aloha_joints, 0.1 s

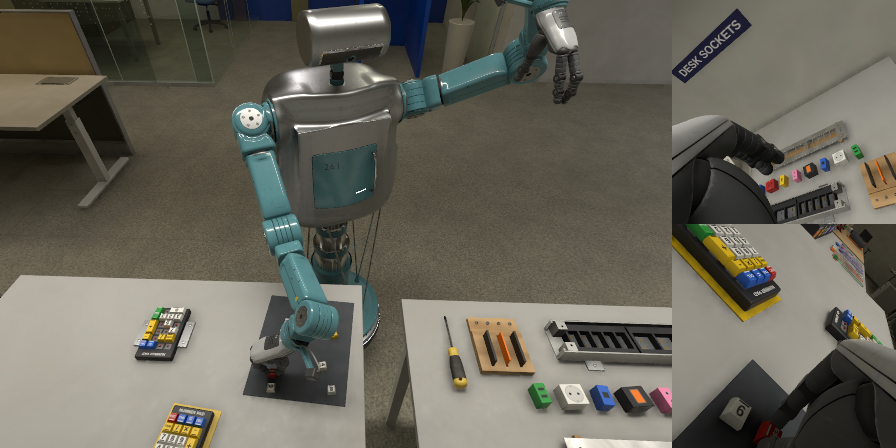R joints 52 -1 2 55 -40 -113 101, 544 -338 22, 0 -1 -100, -39 -92 1, 2, tips 15 34 124, 16 60 126, 6 44 71. L joints 134 56 -66 94 93 -115 40, 397 320 530, 0 0 -100, -100 0 0, 96, tips 15 12 123, 21 -106 124, 4 -106 125. Torso joints 353. Base. Camera 939 -332 819, -69 26 -68, 35 94 0
[2.341, 0.969, -1.157, 1.648, 1.630, -2.010, 0.699, 1.00, 0.015, 0.012, 0.123, 0.021, -0.106, 0.124, 0.004, -0.106, 0.125, 0.912, -0.026, 0.030, 0.953, -0.694, -1.968, 1.766, 0.02, 0.015, 0.034, 0.124, 0.016, 0.060, 0.126, 0.006, 0.044, 0.071, 0.353, 0.000, 0.000, 0.000]

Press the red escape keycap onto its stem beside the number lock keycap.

[2.341, 0.969, -1.157, 1.649, 1.630, -2.010, 0.700, 1.00, 0.015, 0.012, 0.123, 0.021, -0.106, 0.124, 0.004, -0.106, 0.125, 0.903, -0.013, 0.014, 1.030, -0.695, -2.000, 1.692, 0.00, 0.016, 0.047, 0.121, 0.018, 0.048, 0.122, 0.006, 0.044, 0.069, 0.353, 0.000, 0.000, 0.000]
